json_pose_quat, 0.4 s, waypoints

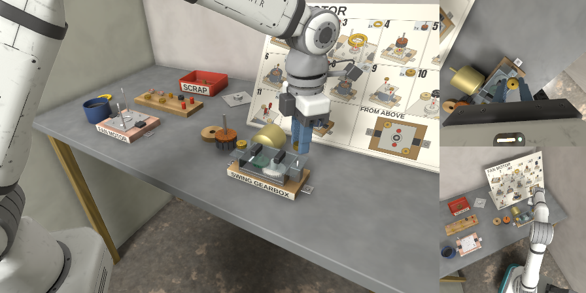R 189 -561 119, 0 0 -100, -100 -7 0, 24. Base. Camera -285 -359 461, 82 -6 -56, -12 -99 -8
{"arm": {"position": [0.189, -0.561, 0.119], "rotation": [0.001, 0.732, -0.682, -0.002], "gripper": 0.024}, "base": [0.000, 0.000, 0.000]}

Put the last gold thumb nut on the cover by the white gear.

{"arm": {"position": [0.190, -0.559, 0.096], "gripper": 0.014}}
